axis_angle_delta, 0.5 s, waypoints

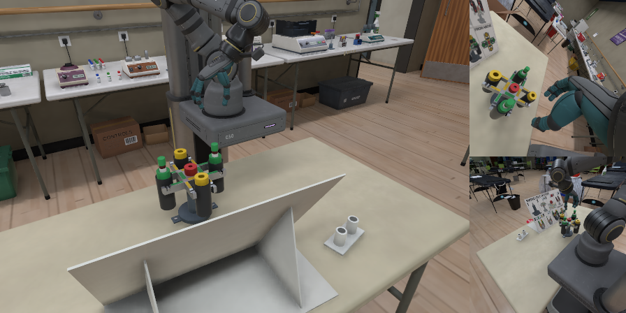R 274 -143 286, 1 0 -100, -30 -95 0, 47, tips 12 9 104, 18 69 105, 4 69 105. Base. Camera 928 -457 542, -75 43 -49, 50 86 -1

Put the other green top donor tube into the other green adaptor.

position: -0.3 0.2 0.3; rotation: -0.97 0.02 -0.23 0.8; gripper: 4.7; thumb: 0.0 0.0 0.0; index: 0.0 0.0 0.0; middle: 0.0 -0.1 0.0
base: 0.1 0.0 0.0
